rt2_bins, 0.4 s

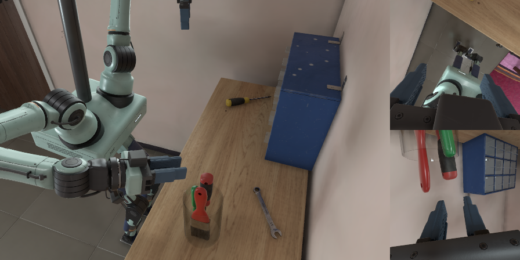R 406 -328 253, 77 60 -24, -63 76 -14, 30. L 212 236 359, 0 0 -100, 32 -95 0, 94. Camera 588 -718 761, -25 69 -67, 94 33 -1

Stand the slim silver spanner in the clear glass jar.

0 143 175 129 129 152 115 174 128 128 128 128 128 128 0
